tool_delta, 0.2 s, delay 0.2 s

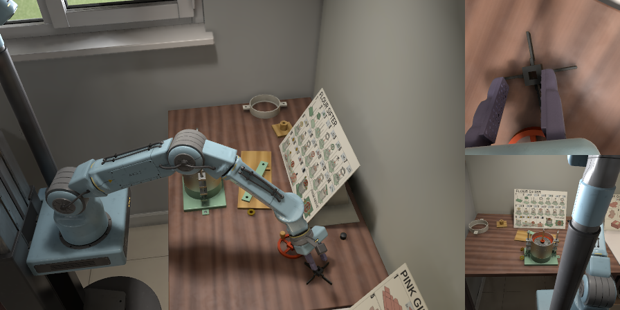R 201 1096 735, 39 82 -41, -73 0 -69, 36. Camera 1153, -2 67 75, 100 4 0

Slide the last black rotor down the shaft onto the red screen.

R485497522499500500500
